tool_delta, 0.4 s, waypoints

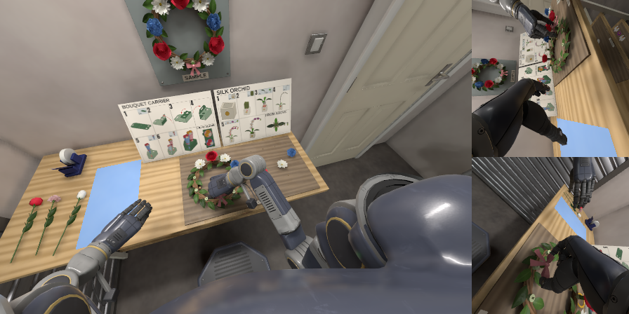R -64 621 243, -4 99 16, -97 0 -26, 32, tips 15 15 124, 15 80 126, 6 43 69, -10 40 61, -21 39 56. L -356 574 135, -40 73 56, -75 9 -66, 96, tips 15 12 123, 21 -106 124, 4 -106 125, -13 -107 122, -28 -104 102. Base. Head -15 55. Camera 709, 0 82 57, 100 0 0

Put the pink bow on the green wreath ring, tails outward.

R500499502500500500486t501510499i501490499m500501497r500501497l500502497 L500500500 B500500500
